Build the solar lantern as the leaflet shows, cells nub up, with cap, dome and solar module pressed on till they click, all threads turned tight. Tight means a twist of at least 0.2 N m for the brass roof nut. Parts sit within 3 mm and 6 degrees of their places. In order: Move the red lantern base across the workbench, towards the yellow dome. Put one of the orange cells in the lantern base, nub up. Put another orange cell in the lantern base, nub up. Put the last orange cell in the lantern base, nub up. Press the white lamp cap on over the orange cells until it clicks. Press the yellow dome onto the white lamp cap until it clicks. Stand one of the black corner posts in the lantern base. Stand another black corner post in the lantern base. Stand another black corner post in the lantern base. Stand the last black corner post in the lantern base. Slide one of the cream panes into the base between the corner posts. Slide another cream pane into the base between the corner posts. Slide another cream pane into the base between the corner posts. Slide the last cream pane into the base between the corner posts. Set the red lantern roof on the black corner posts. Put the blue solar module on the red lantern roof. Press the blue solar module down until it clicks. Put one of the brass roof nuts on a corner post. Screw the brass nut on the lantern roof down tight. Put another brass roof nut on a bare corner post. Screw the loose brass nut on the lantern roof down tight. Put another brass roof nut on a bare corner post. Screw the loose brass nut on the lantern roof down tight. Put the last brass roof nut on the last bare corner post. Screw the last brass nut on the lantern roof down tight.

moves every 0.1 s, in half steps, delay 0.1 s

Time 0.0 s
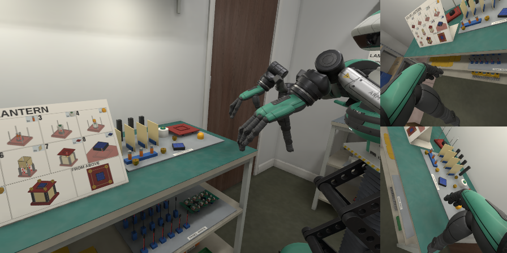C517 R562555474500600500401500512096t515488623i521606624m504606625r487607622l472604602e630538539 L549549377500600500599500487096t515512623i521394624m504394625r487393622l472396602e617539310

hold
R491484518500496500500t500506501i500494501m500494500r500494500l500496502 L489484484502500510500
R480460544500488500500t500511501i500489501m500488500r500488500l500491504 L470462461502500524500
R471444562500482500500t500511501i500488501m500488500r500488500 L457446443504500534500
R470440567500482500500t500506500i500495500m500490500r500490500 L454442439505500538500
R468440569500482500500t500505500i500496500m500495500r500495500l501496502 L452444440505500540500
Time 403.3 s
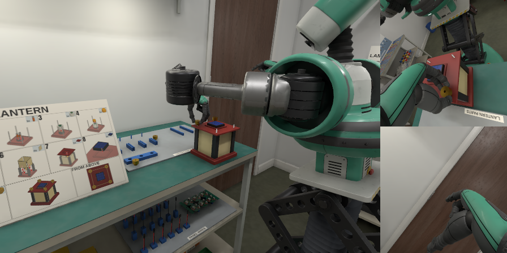C517 R597519568459576550452435559072t516488623i515606623m506544574r490540566l479539559e704511491 L511562475501600500405501530018t516470624i524438626m506437626r490458556l478459551e495517404

hold
L503496501498496501500t499490497i499505498m500505498
L503496501498486501500t500497499i500502499m500501499
L501496502498450501500t500501500i500499500m500499500e485496455
L501496502500410500500t500501500i500498500m500498500
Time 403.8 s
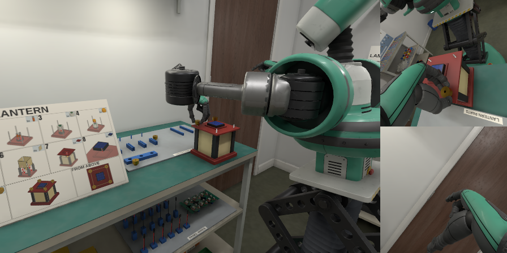C517 R597519568459576550452435559072t516488623i515606623m506544574r490540566l479539559e704511491 L511562475500600500403500522019t516472624i525438625m506437625r490458556l478459551e495517403

L500496500500390500500t500501500i500498500m500498500
L501498497500386500500t500502500i500498500m500497500e478492392
L501500497500384500500t500503500i500497500m500496500
L501500497502386499500
L502498499502392499500t500501500i499497500r500502502l501501502
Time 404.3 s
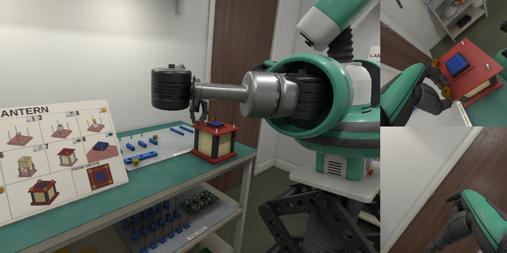C517 R597519568459576550452435559072t516488623i515606623m506544574r490540566l479539559e704512491 L511562476499600499428498431027t515475624i525433625m506433625r490458556l478459551e489515380

L502498499502400499500r500502506l501502505e504474451
L502498499502406499500l500501504
L502500499500408500500m501500500l500501502
L500502500498406501500r500500502l500500502e499500514
L500500500498400501500r500500502
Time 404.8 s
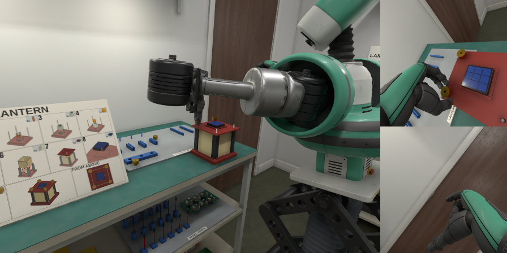C517 R598519568459576550452435559072t516488623i515606623m506544574r490540566l479539559e704511491 L511562475500600499517499401029t515475624i524431626m506432625r490460562l478461556e490511369

L500502500498394501500r500500502
L501500502499390503500r500500502l500500502
L501500502498386504500t500497500i500503500m500503500r500500503l501501503e510486603
L500500500497384502500t500495500i500506500m500505500
L500498500497392502500t500495500m500506500
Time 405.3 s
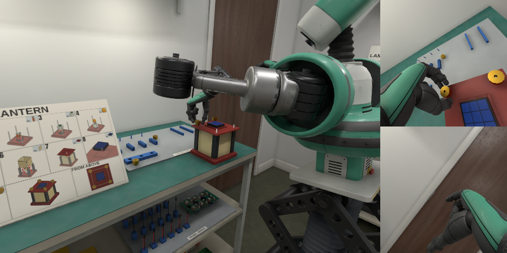C517 R597519568459576550452435559072t516488623i515606623m506544574r490540566l479539559e704511491 L511562475501600500587499451026t515474624i524433626m507433626r490460565l479461559e490509384

L500498500497434502500t500495500i500506500m500506500
L501500497497488502500t499500500i500506500m500500499e506494518
L501500497498546501500t500496499i500502499m499504498r500500499
L501500497500590500500t501490497i499503498m499506497r500500497l500499498
L501498497500612500500t502485495i498506497m500508497l500500497e481504397
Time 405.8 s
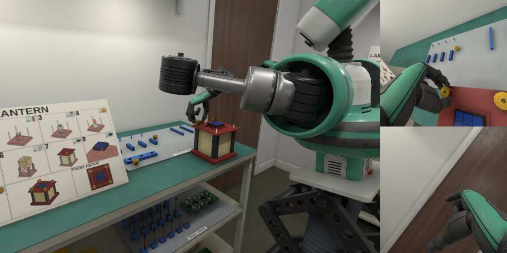C517 R597519568459576550452435559072t516488623i515606623m506544574r490540566l479539559e704512491 L511562476500600500590500457020t515471624i524437625m506436625r490460565l479461559e491509389

L501498497500616500500r500500497l501500497
L500498500503614501500t500486496i499508498r500500497l501500497
L500498500502610499500r500500497
L500496500502604499500r500500497l500500498e501508451
L500496500503600498500r500500497l500500498
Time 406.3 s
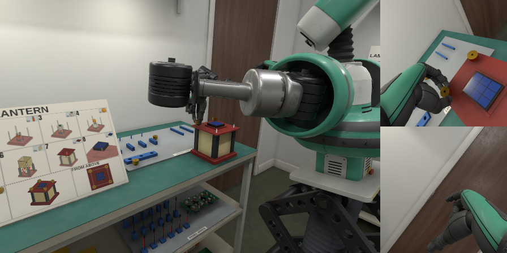C517 R597519568459576550452435559072t516488623i515606623m506544574r490540566l479539559e704511491 L511562475500600498522498402018t516470624i524438625m507436625r491460561l479461555e489512371

L498496501503598498500
L498496501502596499500t500486496i499507498r500499497l500499498
L498496501502596499500
L500496500502604499500e499514561
L500496500502610499500i498507498r499499499l500499499
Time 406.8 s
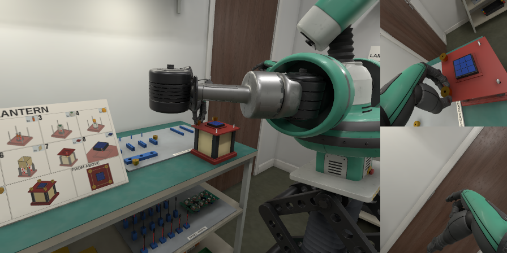C517 R597519568459576550452435559072t516488623i515606623m506544574r490540566l479539559e704511491 L511562475499600499431499428018t516470624i525438625m507437625r491459557l479460552e489516376

L501496502502614499500
L501496502500616500500e519504607
L501496502500616500500r500498499l500499499
L501496502498604501500t499490497i499505498m499505498r500499499
L503496501497560499500t500497499i500502499m500502499r500501500l501500500
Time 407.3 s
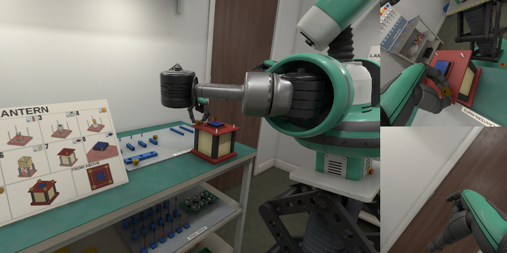C517 R597519568459576550452435559072t516488623i515606623m506544574r490540566l479539559e704511491 L511562475500600501402500520019t516470624i524437626m507437625r490457556l478458551e494518401

L503496501497508499500t500501500i500499500m500499500r500501501l500501501
L502496499498450501500t499501500i500499500m501498500e484496461
L499498498498408501500t499501500i500498500m500497500
L499498498498388501500t499502500i500498500m500497500e472496398
L499498498500384500500t500503500i500497500m500497500
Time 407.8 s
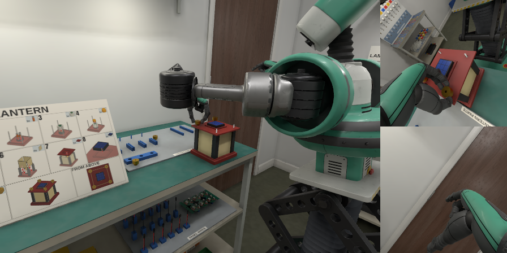C517 R597519568459576550452435559072t516488623i515606623m506544574r490540566l479539559e704511491 L511562476499600499403499474024t516473624i524435625m507434625r490459557l478459552e491517390

L501498497500384500500
L501500497500386500500t500501500i500497500m500498500r500500502l501501502e495482410
L502500499502394499500r500501504l501501504
L502498499502400499500r500501503l501501503
L502500499502404499500t499500500r500501506
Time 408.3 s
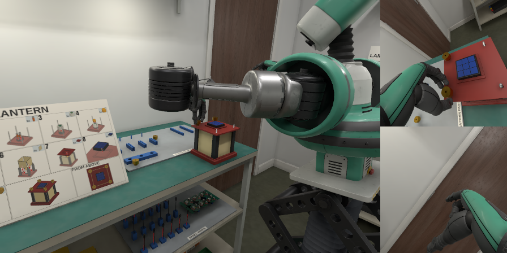C517 R598519568459576550452435559072t516488623i515606623m506544574r490540566l479539559e704511491 L511562475500600499468499405029t516475624i524431626m507431625r490459560l479460555e489513370

L502500499500404500500l500500502
L502502499498402501500r500500504
L500500500498396501500r500500502
L498500501499392503500l500500502
L499500503499388503500r500500501
